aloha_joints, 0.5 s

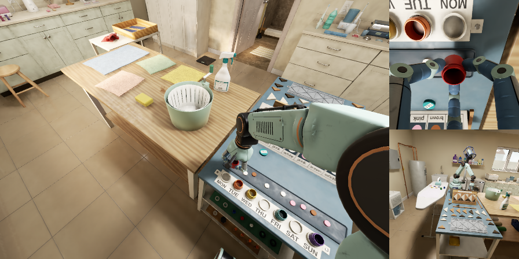R joints -37 26 101 -9 44 -15, 380 297 78, 0 0 -100, 53 85 0, 28, tips 0 -22 144, 18 11 145, -20 12 145. Torso joints 202. Base. Camera 38 256 665, 51 38 -77, 60 -80 0
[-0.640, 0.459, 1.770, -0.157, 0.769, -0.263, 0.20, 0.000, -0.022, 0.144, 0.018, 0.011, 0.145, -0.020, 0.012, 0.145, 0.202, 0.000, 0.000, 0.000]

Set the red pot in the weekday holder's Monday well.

[-0.698, 0.414, 1.914, -0.177, 0.688, -0.179, 0.09, 0.000, 0.001, 0.132, -0.011, -0.006, 0.123, 0.010, -0.006, 0.125, 0.202, 0.000, 0.000, 0.000]
